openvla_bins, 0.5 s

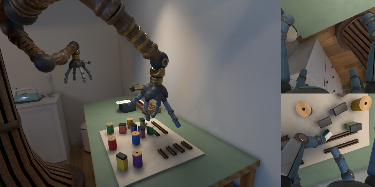R 53 117 745, -10 93 35, 60 -22 77, 24, tips 0 -22 179, 144 0 159, 0 22 179, -146 0 158. L -542 -121 1283, 5 97 24, 70 13 -70, 195, tips 0 110 179, 110 0 179, 0 -110 179, -110 0 179. Base. Camera 409, -5 -97 -24

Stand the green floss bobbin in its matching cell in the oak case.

129 143 131 128 128 128 32 128 128 128 128 128 128 128 128 128 128 128 128 128 128 128 128 128 128 255 128 128 128 128 128 128 128 128 128 128 128 128 128 128 128
